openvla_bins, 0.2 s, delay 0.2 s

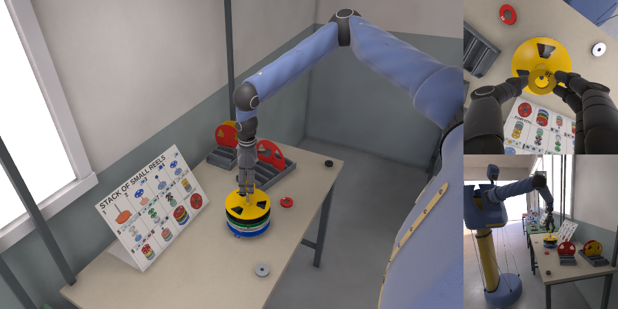R 61 109 1271, 4 82 57, -12 57 -81, 46, tips 0 -34 176, 15 34 178, -15 35 178. Base. Camera 1040, -4 -81 -58

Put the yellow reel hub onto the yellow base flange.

129 139 136 127 127 128 53 128 128 128 128 128 128 128 128 128 128 128 128
